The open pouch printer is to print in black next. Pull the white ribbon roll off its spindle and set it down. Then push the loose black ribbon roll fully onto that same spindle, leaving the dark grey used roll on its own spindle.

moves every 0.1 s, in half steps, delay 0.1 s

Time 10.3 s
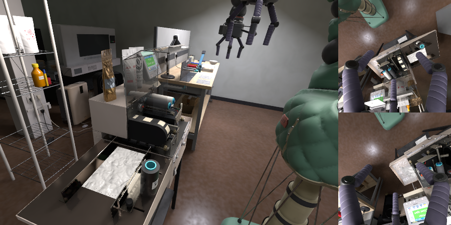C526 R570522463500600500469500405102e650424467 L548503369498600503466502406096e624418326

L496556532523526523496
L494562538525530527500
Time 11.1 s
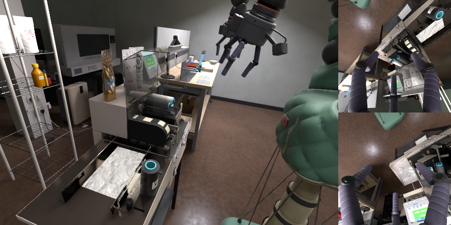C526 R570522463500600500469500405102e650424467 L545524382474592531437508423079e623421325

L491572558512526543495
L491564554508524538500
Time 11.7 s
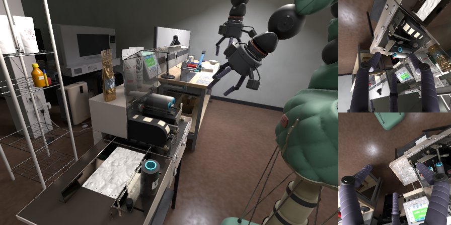C526 R570522463500600500469500405102e650424467 L542539394456579543424492436070e618429330

L496534534499510524500
L496536532497510524500
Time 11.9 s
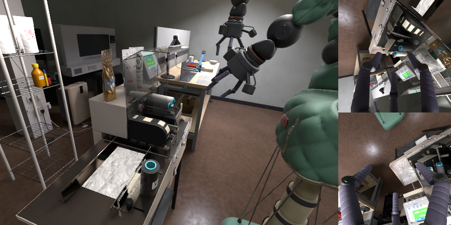C526 R571522463500600500469500405102e650424467 L542542397452576544422487439068e622436332

L496536532497510524495
L498530528497510522500
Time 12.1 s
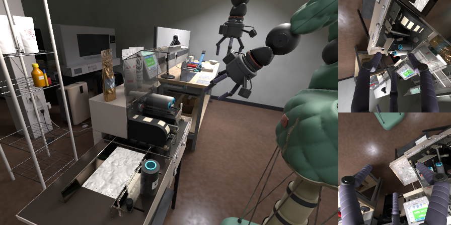C526 R570522463500600500469500405102e650424467 L541545399449573545422481441066e626444333

L499524524497508518500e525562515
L499518518497506514500e509540511
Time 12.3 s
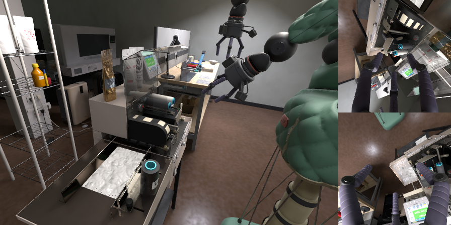C526 R570522463500600500469500405102e650424467 L541547402446570546421476443063e629449335

L499516516497504512500e497526512
L499514514495504512500e487514511
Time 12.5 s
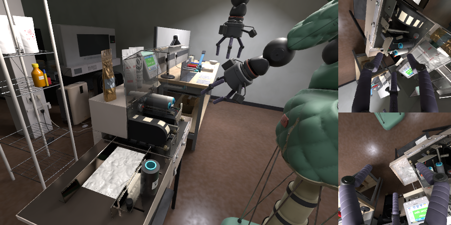C526 R570522463500600500469500405102e650424467 L541549403444569546421473445063e630452336

L499514514495504512500e481508511
L499514512495504512500e479506511
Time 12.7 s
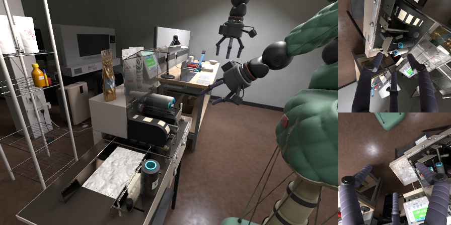C526 R570522463500600500469500405102e650424467 L540550404443568546422470446063e629452336

R504496498 L499516516495504516496e473506515
L496526528493508524500e455514526
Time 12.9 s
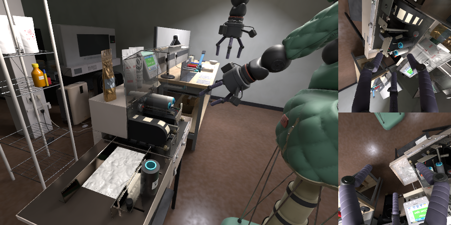C526 R570522463500600500469500405102e650424467 L540552405440566546422466447063e627453337

L494540542488510533493e434522540
L491548552484512541500e421528552
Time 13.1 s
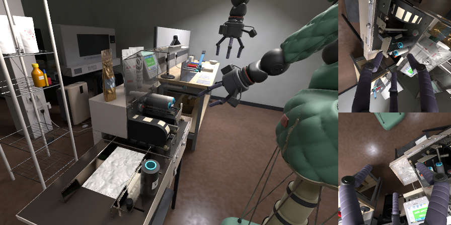C526 R571522463500600500469500405102e650424467 L540553407438564546423462449062e625453338

L489548553484510545496e417540562
L489546553481508547500e420546568
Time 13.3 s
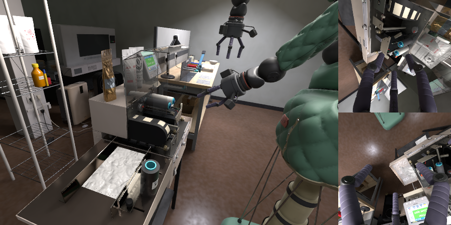C526 R571522463500600500469500405102e650424467 L538558412432558545427450454053e616457344

L491542552481506547500e428556572
L491540550481506547500e434564573
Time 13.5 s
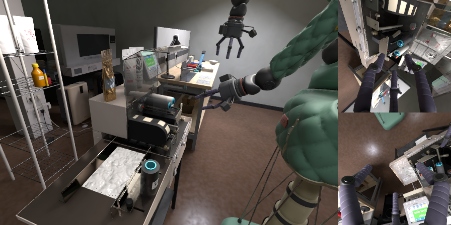C526 R570522463500600500469500405102e650424467 L537562416426551544433438459051e610461350

L491536550481504547500e440572577
L491534550481502547500e446578579
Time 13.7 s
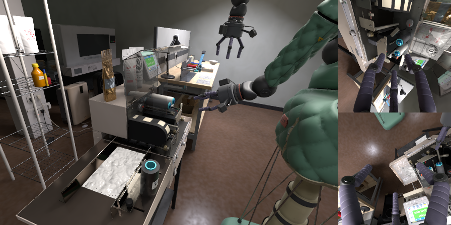C526 R570522463500600500469500405102e650424467 L536565419422546543439431462051e607463353

L491530548481498547500e451582583
L491528548481496547500e455586586
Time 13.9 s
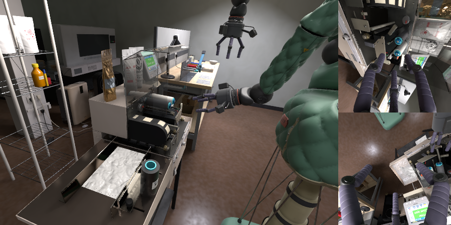C526 R571522463500600500469500405102e650424467 L535568424417537541448421467051e603469359

L491524550483496547500e459592586
L489522553488496545500e463592582
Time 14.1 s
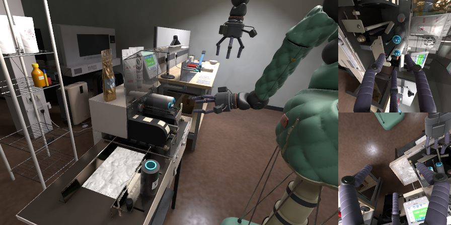C526 R571522463500600500469500405102e650424467 L534571429411526538462412472051e597479369

L487518555492496542500e470588576
L489512547496496534500
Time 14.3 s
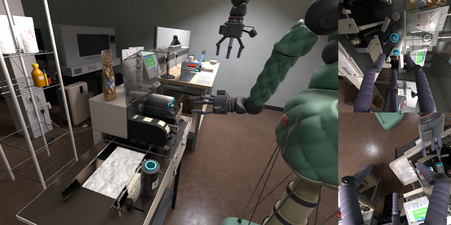C526 R571522463500600500469500405102e650424467 L533573433408516537473407475051e595486375

L494508536499496524500
hold
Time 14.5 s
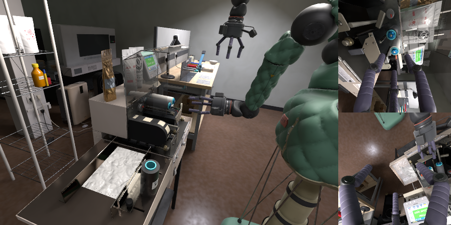C526 R570522463500600500469500405102e650424467 L532574436407510536481405475051e594489378

L502500508500500506500
hold
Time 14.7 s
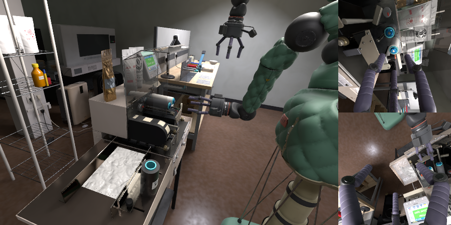C526 R571522463500600500469500405102e650423467 L531575439406505535486404475051e594492381

hold
hold
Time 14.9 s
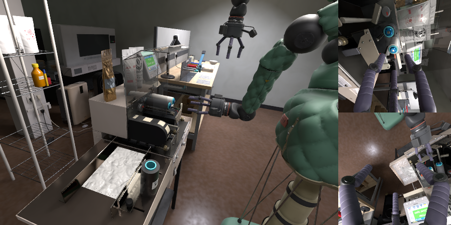C526 R571522463500600500469500405102e650423467 L531575439406504535487404476051e594493381

hold
hold
L502494496
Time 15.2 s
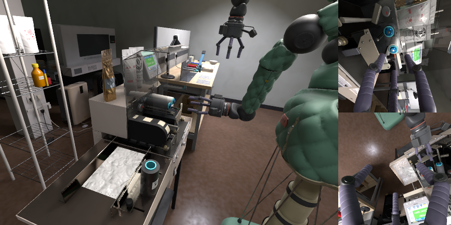C526 R571522463500600500469500405102e650424467 L531575439406504535487404476051e594493381

hold
L502494496
